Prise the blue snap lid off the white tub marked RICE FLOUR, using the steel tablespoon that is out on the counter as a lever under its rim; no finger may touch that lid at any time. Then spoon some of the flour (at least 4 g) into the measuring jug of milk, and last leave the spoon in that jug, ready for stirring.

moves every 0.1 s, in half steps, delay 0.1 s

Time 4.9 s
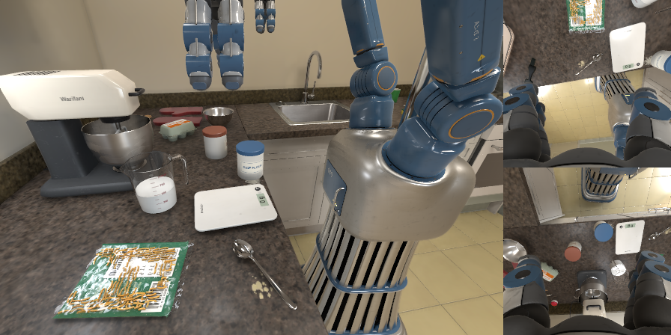C530 R507494448500600500504500400114t500428616i515570617m485570617e577459476 L489508324500600500496500600115t500572616i515429617m485429617e562472344

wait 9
L502500499500502500500i500501500m500501500
R500506496496500500500t500505500i500494500m500494500 L504508499500514500500t500495500i500506500m500506500
R503514490489500500500t500511500i500488500m500488500 L506518498500528500500t500488500i500512500m500512500
R503524486483500500500t500511500 L509530497500544500500i500512500m500512500
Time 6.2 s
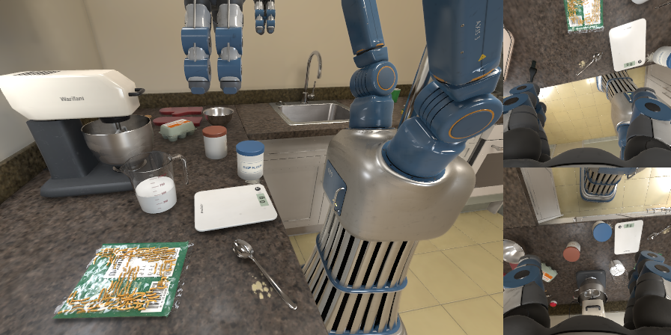C530 R507496446500600496504496400110t500432617i515565618m485565618e577459476 L490511323500600500508500600110t500568617i515435618m485435618e563471343

R502532482477500500500t500510499i500490499m500490499 L513540495500556500500t500489499i500511499m500511499
R502534478474500499500t500510499i500490499m500490499 L515544494500564500500t500490499i500511499m500511499
R502534478474500499500t500511500i500489500m500489500 L513546495500566500500t500489500i500511500m500511500
R501536478475500501500t500511500i500488500m500488500 L514544493500566500500t500488499i500512498m500512498
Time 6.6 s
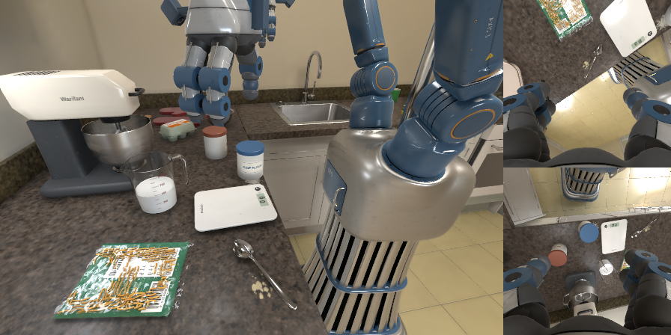C530 R508504442501597478504478403086t500445616i515553617m485553617e580459479 L492520322500600500552500585085t500555616i515448617m485448617e567470341

R502538478474500499500t500512500i500488500m500488500 L513544495500568500500t500488497i500512496m500512496
R502536478474500499500t500511500i500488500m500488500 L515546494500568500500t500488495i500512494m500512494
R501536478474500499500t500512500i500488500m500488500 L515546494500566500500t500487492i500513493m500513493
R502536478475500501500t500512500i500488500m500488500 L512546493498566501500t500488494i500512495m500512495
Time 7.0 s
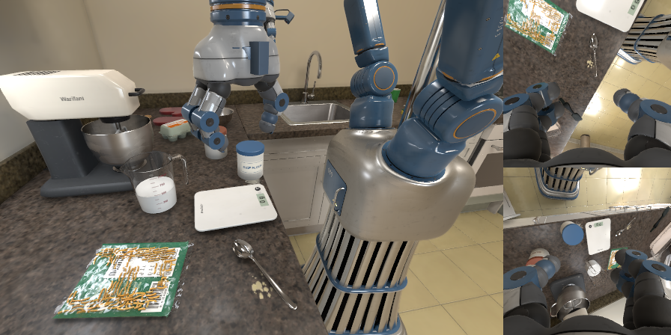C530 R508512437502591459503459409061t500457616i515541618m485541618e581459482 L496531321500600500588500548057t500541612i515461612m485461612e571469338

R502536478475500501500t500512500i500488500m500488500 L513544495498568501500t500489496i500512497m500512497
R503536480474500499500t500513500i500488500m500488500 L515544494500568500500t500489498i500511499m500511499
R503538480474500499500t500506498i500495499m500495499 L515546494500566500500t500494499i500506499m500506499
R501538478474500499500t500502500i500498500m500498500 L514546493500566500500t500495500i500505500m500505500
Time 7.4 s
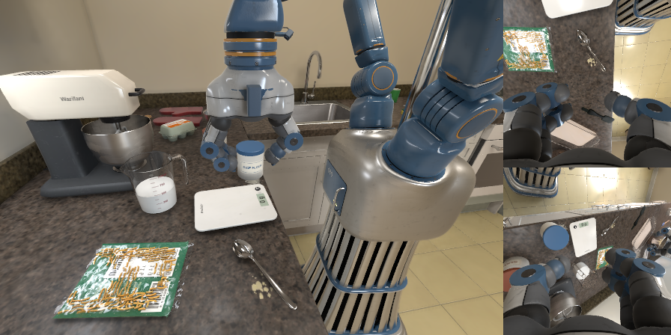C530 R508521432502581441503441419037t500470616i515529618m485529618e580460484 L499541320500600499600500497034t500529608i515473610m485473610e573469335

R501536478474500499500t500502499i500498499m500498499 L512544493500568500500t500499500i500501500m500501500
R502536478474500499500t500510497i500492498m500492498 L513546495498568501500t500496498i500503498m500503498
R502536478474500499500t500502500i500498500m500498500 L515546494498566501500t500498500i500502500m500502500
R502536478475500501500t500503499i500497499m500497499 L515544494500566500500t500496499i500503499m500503499
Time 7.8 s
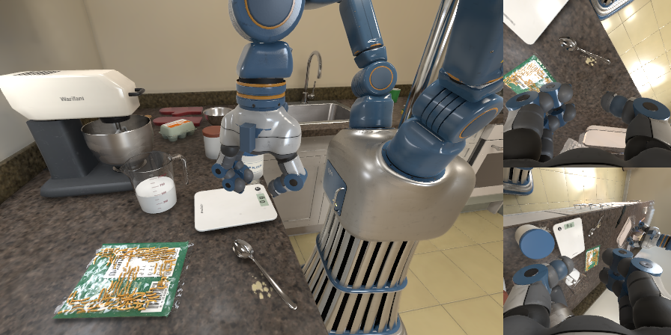C530 R508529427503568426502426432028t500475614i515525616m485525616e576462486 L502552318499600498585500448029t500527607i515475609m485475609e574470332

R502538478475500501500t500509496i500492497m500492497 L513546495500568500500t500493497i500506498m500506498
R502538478474500499500t500501500i500499500m500499500 L514546493500568500500t500499501i500501501m500501501
R502536478474500499500t500505498i500495499m500495499 L515546494500568500500t500498499i500502499m500502499
R502536478474500499500t500495503i500504502m500504502 L515546494500566500500t500502502i500498501m500498501
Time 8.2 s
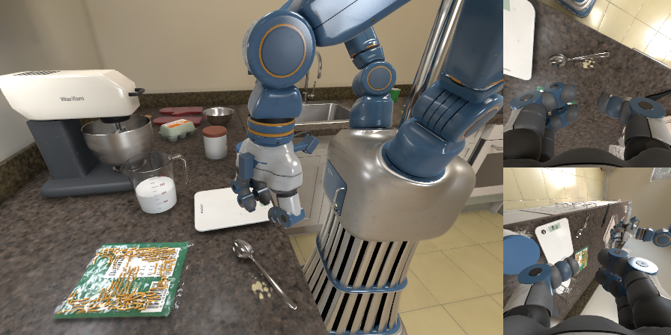C530 R509538422503552414502414448022t500478613i515522616m485522616e569467488 L505562317498600499547500412022t500523607i515478609m485478609e573473329

R502538478474500499500 L513544495500566500500t500502501
R502538478474500499500 L512546493501568502500
R501538478474500499500t500497501 L512546493501568502500
R502536478474500499500 L515544494498566501500
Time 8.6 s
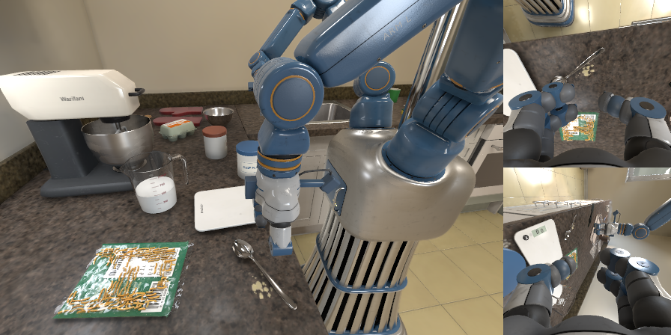C530 R509546417504533406501406467028t500474616i515525617m485525617e558475492 L507573316498600501497501400025t500525608i515477609m485477609e573476325

R502536478476500498500 L515546494500566500500
R502536478475500501500 L515546494501568502500
R502538476475500501500 L515546494501566502500
R502536478476502498500 L513542495500564500500
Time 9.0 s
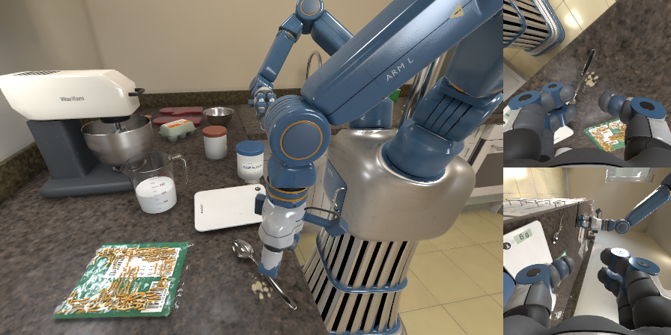C530 R509555412504514401501401486030t500473616i515525617m485525617e547488495 L511583315497600502448500414026t500525608i515477609m485477609e572480320

R501532480476500498500 L511540496500558500500
R501526487483500500500 L509528495501542502500
R503516490489500500500 L508518497500526500500
R502506495 L504506499500514500500
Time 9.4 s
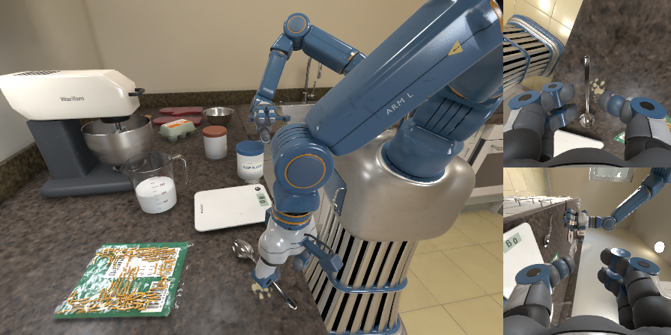C530 R510561408504500400500400500030t500473616i515525617m485526617e541500497 L512590314498600503423500437026t500525608i515477609m485477609e571484316

hold
hold
R502500499
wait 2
L493512511e492510496
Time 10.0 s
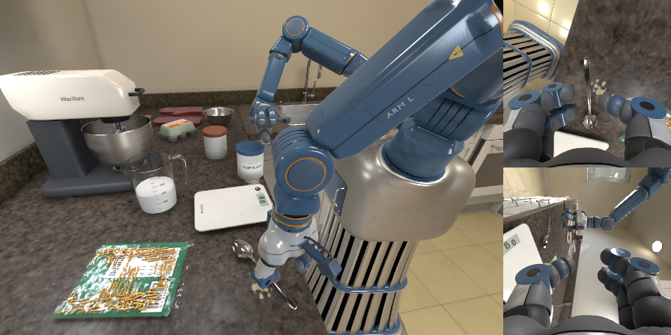C530 R510561408504500400500400500030t500473616i515525617m485526617e540500497 L512590314498600503421500438026t500525608i515477609m485477609e571485316

L486526520e482518496
L480536527e470524500
L475542531498498501500e463528505
L476542532
